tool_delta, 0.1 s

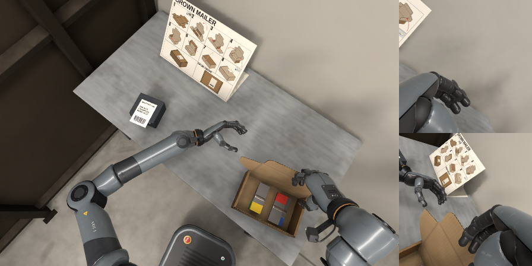R 289 672 48, -5 100 -6, -5 6 100, 34, tips 17 23 123, 26 73 125, 6 74 124, -15 74 121. L 156 846 253, 88 18 -43, -44 2 -90, 62, tips 17 -7 124, 27 -86 124, 6 -87 124, -16 -86 121. Base. Camera 1827, 1 95 31, 100 -1 0

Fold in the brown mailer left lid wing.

R494521487496498518501t500497500i500501500m500500501r500500500 L500500500500500500501t500500500i500500500m500500500r500500500
